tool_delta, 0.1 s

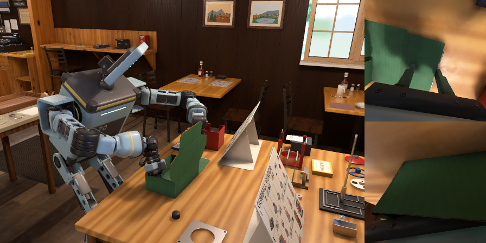R -81 739 1153, 33 86 -38, 45 22 87, 5. L 91 744 1467, -3 100 -7, 47 7 88, 50. Base. Camera 759, 0 34 94, 100 -1 0

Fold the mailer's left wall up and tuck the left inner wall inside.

R509500520499497502503 L498492498500500500501 B500500500
